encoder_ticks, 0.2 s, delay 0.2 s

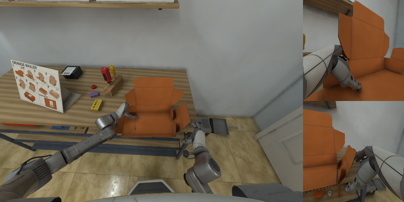R joints -32 13 -26 124 -48 -33 90, 415 -212 880, 60 31 -74, 74 -56 36, 92, tips 10 -3 134, 25 106 136, 7 105 135, -11 106 132. L joints 19 36 -54 89 25 11 51, 604 65 848, 19 -82 -55, -82 18 -55, 96, tips 11 -2 135, 25 -114 134, 7 -113 135, -11 -113 131. Torso joints 810. Base. Head -3 50. Camera 127 -6 1504, 64 -3 -77, -5 -100 0
1688,2198,1748,3457,1503,1671,3073,92,10,-3,134,25,106,136,7,105,135,-11,106,132,2259,2454,1437,3060,2337,2176,2628,96,11,-2,135,25,-114,134,7,-113,135,-11,-113,131,810,0,0,2048,2014,2616

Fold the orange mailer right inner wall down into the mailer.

1725,2154,1668,3401,1268,1581,3143,93,10,-3,134,25,107,135,7,105,135,-11,106,132,2256,2445,1435,3044,2333,2190,2616,104,9,6,133,26,-119,132,7,-113,135,-11,-113,131,810,0,0,2048,2013,2616
